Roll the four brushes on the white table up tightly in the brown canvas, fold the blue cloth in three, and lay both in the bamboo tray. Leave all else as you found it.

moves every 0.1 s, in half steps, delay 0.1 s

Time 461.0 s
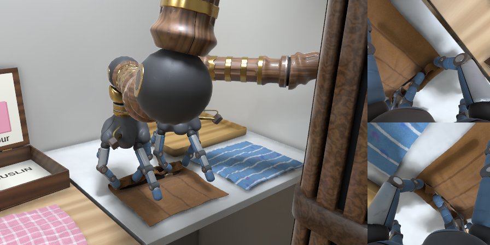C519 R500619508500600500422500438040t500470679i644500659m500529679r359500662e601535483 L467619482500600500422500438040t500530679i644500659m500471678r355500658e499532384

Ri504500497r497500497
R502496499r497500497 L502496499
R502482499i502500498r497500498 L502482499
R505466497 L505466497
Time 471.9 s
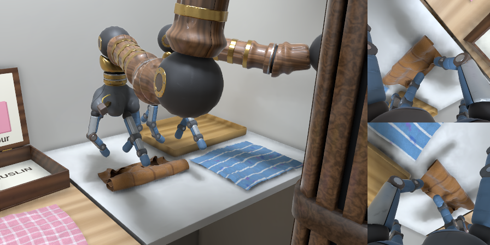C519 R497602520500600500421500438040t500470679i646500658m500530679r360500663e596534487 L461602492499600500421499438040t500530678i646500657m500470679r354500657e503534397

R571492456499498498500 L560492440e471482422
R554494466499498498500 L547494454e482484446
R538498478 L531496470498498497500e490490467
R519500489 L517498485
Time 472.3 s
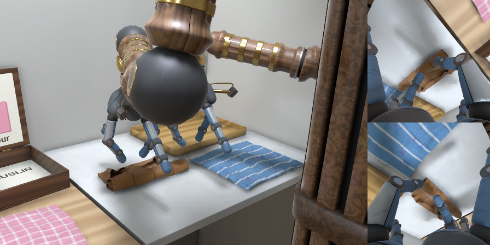C519 R511600511499600500422500437040t500470679i646500658m500530679r360500663e610535478 L473600480499600501422499437040t500530678i646500657m500470679r354500657e496530378

L506500494499500498500
hold
hold
R503498498
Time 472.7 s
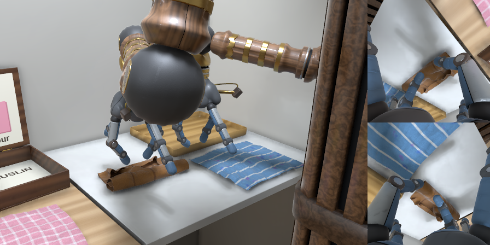C519 R513601510500600500422500437040t500470679i646500658m500530679r360500663e612535476 L474601478500600500422500437040t500530678i646500657m500470679r354500657e496529376

hold
hold
R503500498
hold
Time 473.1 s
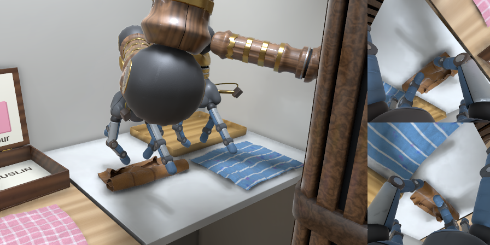C519 R513600510500600500422500437040t500470679i646500658m500530679r360500663e612535476 L475600478500600500422500437040t500530678i646500657m500470679r354500657e496529376

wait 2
Li504500495
Li490500508
Li488500510
Li487500510
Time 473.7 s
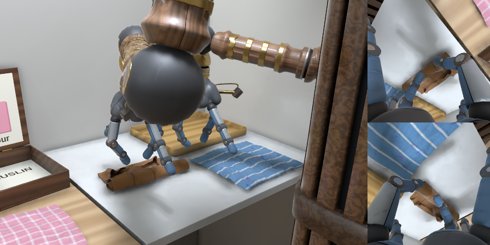C519 R513601510500600500422500437040t500470679i646500658m500530679r360500663e612535476 L475600478500600500422500437040t500530678i639500664m500470679r354500657e496529376

Li487500509
Li486500508
Li486500508
Li485500507
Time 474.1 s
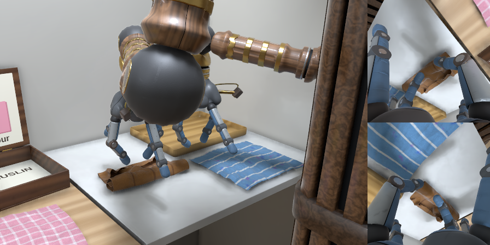C519 R513601510500600500422500437040t500470679i646500658m500530679r360500663e612535476 L474600478500600500422500437040t500530678i618500677m500470679r354500657e496529376

Li485500506
Li485500506
Li484500505
Li484500504
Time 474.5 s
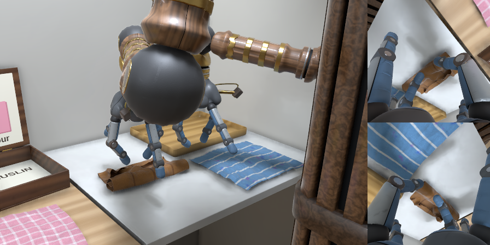C519 R513601510500600500422500437040t500470679i646500658m500530679r360500663e612535476 L474600478500600500422500437040t500530678i601500685m500470679r354500657e496529376

Ri504500495r495500496 Li484500504
Ri498500502 Li484500503
Ri488500510 Li484500502
Ri487500510 Li484500502
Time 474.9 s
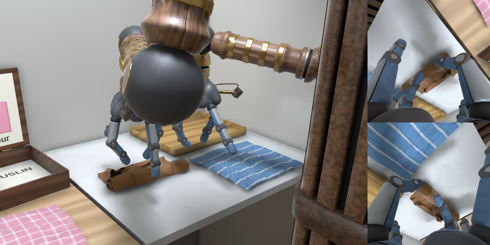C519 R513601510500600500422500437040t500470679i644500659m500530679r357500660e612535476 L474600478500600500422500437040t500530678i580500690m500470679r354500657e496529376

Ri487500510 Li484500501
Ri486500509 Li484500500
Ri486500508 Li484500500
Ri486500508 Li484500499
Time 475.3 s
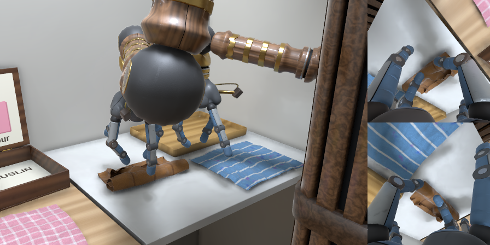C519 R513601510500600500422500437040t500470679i627500672m500530679r356500659e612535476 L474600478500600500422500437040t500530678i560500691m500470679r354500657e496529376

Ri485500507 Li484500498
Ri485500506 Li484500498
Ri485500506 Li484500497
Ri485500505 Li484500496
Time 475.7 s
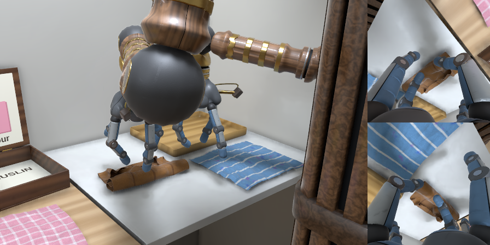C519 R513601510500600500422500437040t500470679i608500681m500530679r356500659e612535476 L474600478500600500422500437040t500530678i540500689m500470679r354500657e496529376

Ri484500504 Li485500496
Ri484500504 Li485500495
Ri484500503 Li485500494
Ri484500502 Li485500494
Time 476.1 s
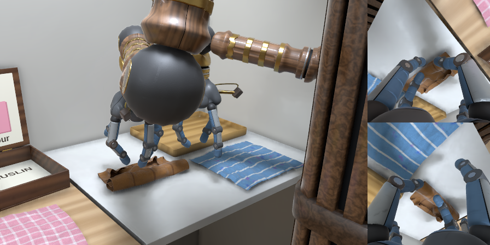C519 R513601510500600500422500437040t500470679i589500687m500530679r356500659e612535476 L474600478500600500422500437040t500530678i521500684m500470679r354500657e496529376

Ri484500502 Li486500493
Ri484500501 Li486500492
Ri484500500 Li486500492
Ri484500500 Li487500491
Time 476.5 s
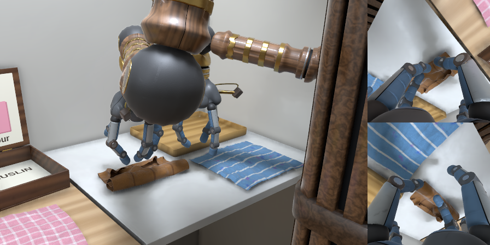C519 R513601510500600500422500437040t500470679i569500689m500530679r356500659e612535476 L474600478500600500422500437040t500530678i503500675m500470679r354500657e496529376

Ri484500499 Li487500491
Ri484500498 Lt500505500i488500490r497500497
Ri484500498 Li489500490r513500510
Ri485500497 Li492500492r513500510
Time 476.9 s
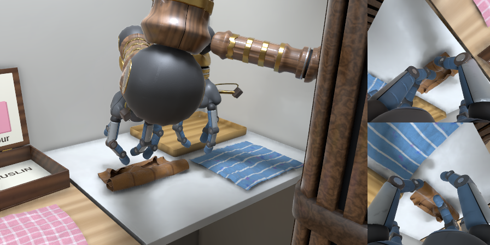C519 R513601510500600500422500437040t500470679i549500687m500530679r356500659e612535476 L474600478500600500422500437043t500533678i487500664m500470679r353500657e496529376

Ri485500496 Li494500493r513500510
Ri485500496 Li496500495r514500509
Ri485500495 Li497500495r514500508
Ri486500494 Li498500496r514500508
